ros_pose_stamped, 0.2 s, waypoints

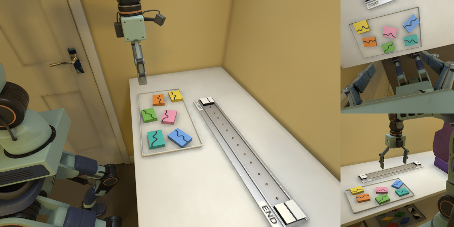R 427 65 250, 0 0 -100, 0 -100 0, 138. Base. Camera 405 -499 526, 16 75 -64, 97 -24 -4
pose: {position: {x: 0.4273, y: 0.0650, z: 0.2499}, orientation: {x: 1.000, y: 0.000, z: 0.001, w: 0.001}}
gripper: {position: 0.1380}
base: {forward: 0.0000, left: 0.0000, turn_left: 0.000}

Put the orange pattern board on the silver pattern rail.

pose: {position: {x: 0.4276, y: 0.0647, z: 0.2498}, orientation: {x: 1.000, y: 0.000, z: 0.000, w: 0.000}}
base: {forward: 0.0797, left: -0.0465, turn_left: -0.022}
